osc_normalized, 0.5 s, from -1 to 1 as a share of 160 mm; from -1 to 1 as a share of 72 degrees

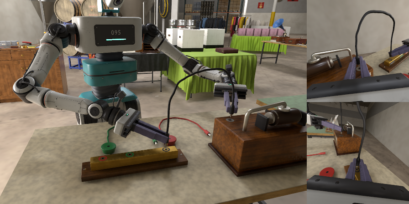R 626 -27 897, 67 67 -31, 71 -71 0, 14. L 686 231 974, 70 -69 -19, -70 -71 0, 14. Base. Camera 1171 -403 1280, -80 48 -35, 51 86 1

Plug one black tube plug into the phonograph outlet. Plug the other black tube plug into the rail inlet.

[0.003, -0.009, -0.057, 0.000, 0.000, 0.000, 1.00, -0.004, -0.007, -0.080, -0.004, -0.006, -0.007, 1.00, 0.000, 0.000, 0.000]
